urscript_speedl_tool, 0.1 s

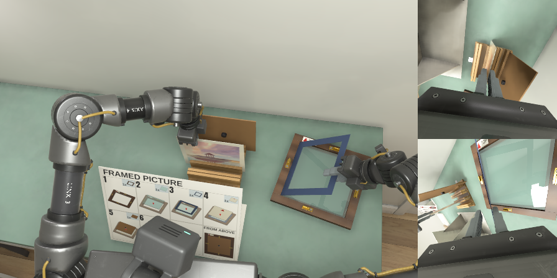R 250 1133 450, -59 77 25, 70 64 -30, 24. L -152 1085 563, 0 100 0, 19 0 98, 6. Camera 1295, -9 88 46, 100 10 0

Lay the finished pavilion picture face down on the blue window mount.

speedl(in_tool([0.000, 0.001, 0.000, 0.00, 0.00, 0.00]), a=5) # right
rq_move(184) # right
speedl(in_tool([-0.001, 0.000, 0.000, 0.00, 0.00, 0.00]), a=5) # left
rq_move(255) # left
